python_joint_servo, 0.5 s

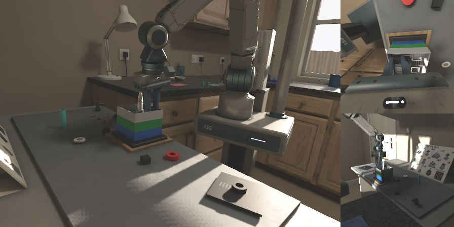R joints -14 23 -39 117 5 52 77, 425 -165 129, -19 -11 -98, 95 -26 -15, 21. Torso joints 475. Camera 965 258 295, -81 -53 -26, -56 83 7
arm.servo_j([-0.236, 0.408, -0.682, 2.041, 0.091, 0.907, 1.343])
arm.gripper.move(0.021)
torso.move(0.475)

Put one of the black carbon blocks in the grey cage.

arm.servo_j([-0.203, 0.397, -0.659, 2.071, 0.135, 0.850, 1.302])
arm.gripper.move(0.011)
